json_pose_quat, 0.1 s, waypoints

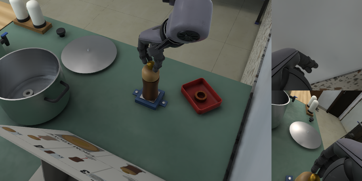R 371 -321 157, 0 0 -100, -65 76 0, 25, tips 15 27 124, 22 67 125, 5 67 125, -11 40 66, -27 38 59. L 637 -18 204, 0 0 -100, -100 0 0, 96, tips 15 12 123, 26 -105 124, 5 -106 125, -16 -106 122, -40 -102 103. Base. Camera 411 -810 644, -11 62 -78, 99 15 -2
{"right": {"position": [0.371, -0.321, 0.157], "rotation": [0.000, 0.345, -0.939, 0.000], "gripper": 0.025, "thumb": [0.015, 0.027, 0.124], "index": [0.022, 0.067, 0.125], "middle": [0.005, 0.067, 0.125], "ring": [-0.011, 0.040, 0.066], "little": [-0.027, 0.038, 0.059]}, "left": {"position": [0.637, -0.018, 0.204], "rotation": [0.000, -0.707, 0.707, 0.000], "gripper": 0.096, "thumb": [0.015, 0.012, 0.123], "index": [0.026, -0.105, 0.124], "middle": [0.005, -0.106, 0.125], "ring": [-0.016, -0.106, 0.122], "little": [-0.040, -0.102, 0.103]}, "base": [0.000, 0.000, 0.000]}

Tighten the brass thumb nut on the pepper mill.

{"right": {"position": [0.371, -0.320, 0.157], "rotation": [0.000, 0.337, -0.941, 0.000], "gripper": 0.013, "thumb": [0.015, 0.033, 0.124], "index": [0.021, 0.060, 0.125], "middle": [0.005, 0.061, 0.125], "ring": [-0.012, 0.040, 0.065]}}
